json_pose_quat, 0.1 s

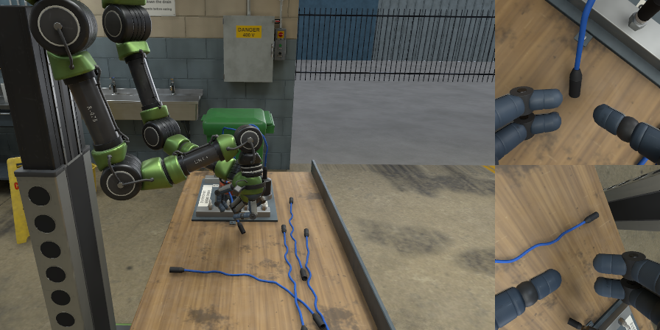R 436 -145 224, -50 5 -87, -81 34 48, 26, tips 0 -22 130, 12 21 130, -12 21 131. L 482 101 97, -21 36 -91, 84 54 1, 26, tips 0 22 129, 12 -21 130, -12 -21 131. Base. Camera 492 -1095 750, 0 93 -36, 100 1 1
{"right": {"position": [0.436, -0.145, 0.224], "rotation": [0.197, 0.549, -0.795, -0.168], "gripper": 0.026, "thumb": [0.000, -0.022, 0.130], "index": [0.012, 0.021, 0.130], "middle": [-0.012, 0.021, 0.131]}, "left": {"position": [0.482, 0.101, 0.097], "rotation": [0.184, -0.467, -0.858, -0.108], "gripper": 0.026, "thumb": [0.000, 0.022, 0.129], "index": [0.012, -0.021, 0.130], "middle": [-0.012, -0.021, 0.131]}, "base": [0.000, 0.000, 0.000]}

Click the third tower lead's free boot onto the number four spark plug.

{"right": {"position": [0.435, -0.145, 0.224], "thumb": [0.000, -0.022, 0.129]}, "left": {"position": [0.479, 0.103, 0.067], "rotation": [0.184, -0.466, -0.859, -0.100], "gripper": 0.025, "thumb": [0.000, 0.022, 0.128]}}
